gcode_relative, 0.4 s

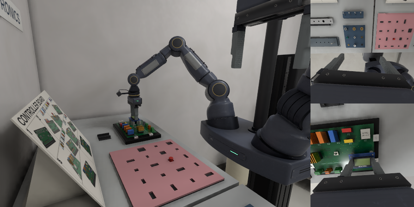R 467 -423 57, 0 0 -100, 10 -100 0, 53. L 392 289 358, 0 0 -100, 0 -100 0, 110. Base. Camera 686 510 347, -35 -91 -21, -94 35 1

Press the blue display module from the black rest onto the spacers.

T1 G91 G1 X-0.6 Y0.1 Z-7.0 A0.0 B0.0 C0.0 S42.9
T2 G91 G1 X-0.3 Y0.2 Z0.1
